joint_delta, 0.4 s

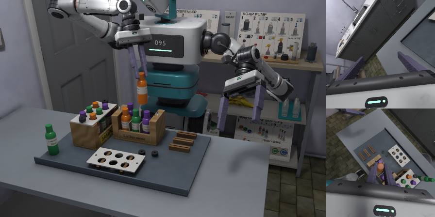R joints 129 31 -91 123 -73 71 53, 364 -4 1116, 35 31 -89, 67 -74 0, 22. L joints 18 57 7 129 -132 83 -12, 526 374 1054, 82 0 -57, -37 -76 -53, 128. Torso joints 342. Base. Camera 1412 439 1541, -85 -29 -45, -31 95 -2

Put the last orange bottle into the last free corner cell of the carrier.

R484450490513464466542478 L497499503500501498498500 B500500500
